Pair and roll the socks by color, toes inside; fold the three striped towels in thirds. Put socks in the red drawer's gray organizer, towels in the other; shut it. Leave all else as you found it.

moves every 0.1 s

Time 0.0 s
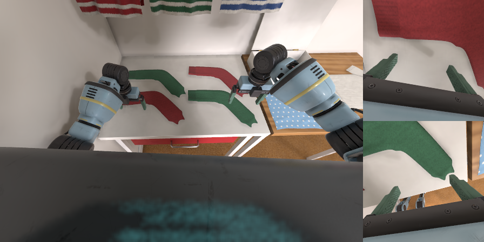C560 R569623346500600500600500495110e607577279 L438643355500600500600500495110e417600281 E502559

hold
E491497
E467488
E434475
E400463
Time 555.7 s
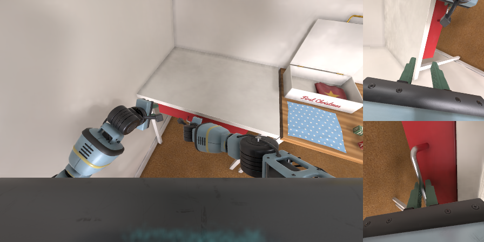C555 R526677368528567569524426563010e554594285 L470622350529564571476576440034e406611257 E500555

R500497498501501500526
R500497497
hold
hold
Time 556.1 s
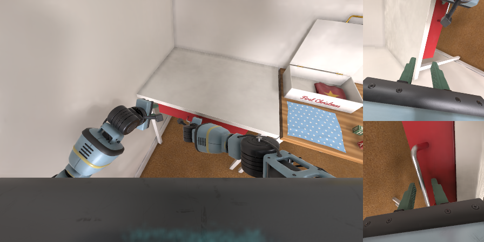C555 R526676368528566569525425562036e555595286 L470621351529564571476577440034e406611257 E500555

hold
hold
hold
hold
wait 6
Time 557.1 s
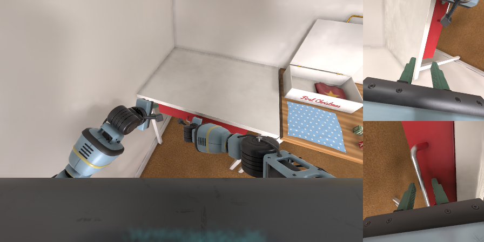C555 R526676368528567569525425562036e555594286 L470621350529564571476576440034e406611257 E500555

R497493494
R495487488
R495485485
R495486485e517494505
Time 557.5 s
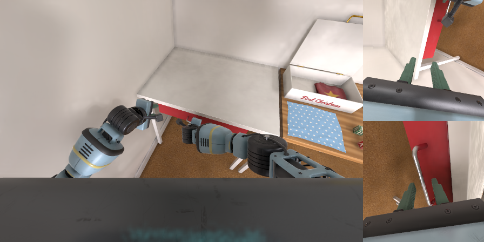C555 R524672363528567569525425562036e561594286 L470621351529564571476577440034e406611257 E500555

R494485486e514494505
R495486487
R496492491
R499497497
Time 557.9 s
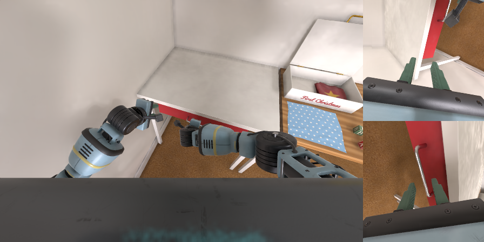C555 R522667358528567569525425562036e566592288 L470621350529564571476577440034e406611257 E500555

hold
R500500501
R500498499500500500540 L500500500500500500540
R502487489500500500540 L500499500500500500540
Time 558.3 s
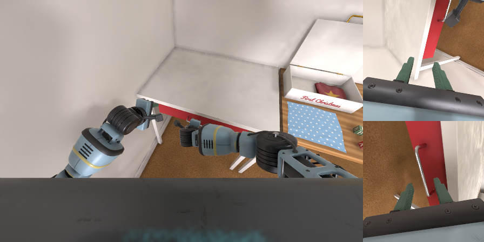C555 R522666357528567569525425562053e566592288 L470621350529564571476576440049e406611257 E500555

R505475478500500500540 L500499499500500500540
R506470473500500500540 L500499499500500500540
R506469472500500500536 L499499499500500500539
R506469472e523490502 L499499499
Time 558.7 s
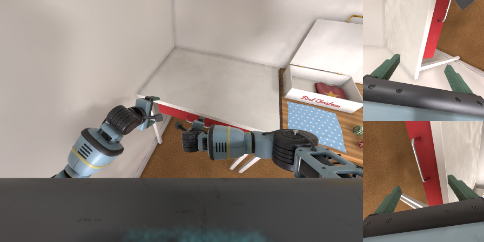C555 R524653346528567569525426562109e577590288 L470621350529564571476577440107e406611257 E500555

R506470472
R506470472 L500499499
R506470471
R506470471 L499499499
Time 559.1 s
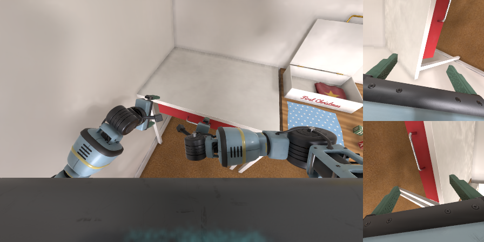C555 R526640333528567569525426562110e585586288 L470620350529564571476577440110e406611257 E500555

R506470472 L499499499
R505470472e509492501
R505472474e507492502 L500499499
R504482484
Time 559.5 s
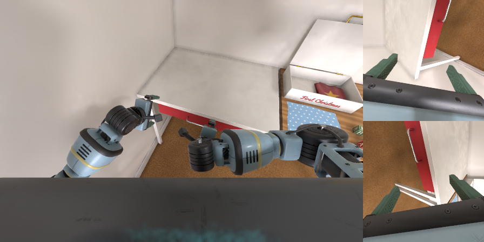C555 R528629323528567569525425562110e590583288 L470620350529564571476577441110e406611257 E500555

hold
hold
hold
hold
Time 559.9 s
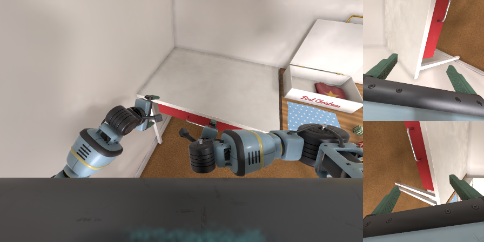C555 R528628322528567569525426562110e590583288 L470620349529564571476577440110e406611257 E500555

hold
hold
hold
hold
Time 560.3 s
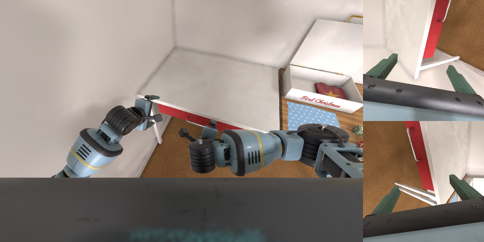C555 R528628322528567569525426562110e590583288 L470620349529564571476577440110e406611257 E500555

hold
hold
hold
hold
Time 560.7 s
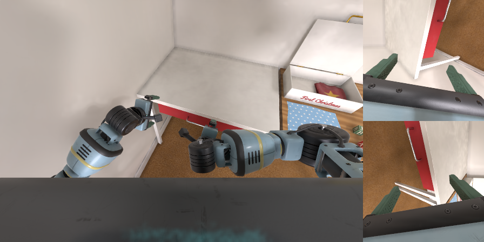C555 R528628322528567569525426562110e590583288 L470620349529564571476577440110e406611257 E500555

done
